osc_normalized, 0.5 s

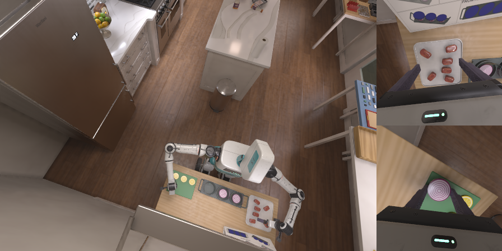R 372 -449 98, 0 0 -100, -94 -33 0, 74. L 410 398 213, 0 0 -100, 3 -100 0, 128. Base. Camera 397 -417 1704, -38 -4 -92, -28 96 8

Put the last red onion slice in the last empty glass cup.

[-0.050, 0.205, 0.423, 0.000, 0.000, 0.000, -0.14, 0.000, 0.000, 0.000, 0.000, 0.000, 0.000, -1.00, 0.000, 0.000, 0.000]
